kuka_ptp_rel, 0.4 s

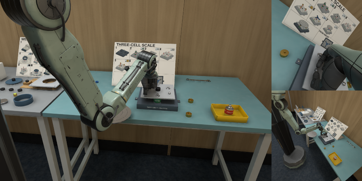R joints -22 16 104 12 -85 -18, 584 270 914, 0 -1 -100, 73 68 -1, 6, tips 22 38 129, 24 74 130, 8 52 90, -13 48 79. Torso joints 675. Base. Camera 19 -536 1405, 47 77 -44, 86 -52 0

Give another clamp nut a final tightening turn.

PTP_REL {A1 4.19, A2 5.04, A3 -7.57, A4 14.62, A5 -6.68, A6 -24.39}
GRIP(5.4)
SET_thumb({thumb_x -0.4, thumb_y 0.9, thumb_z 0.6})
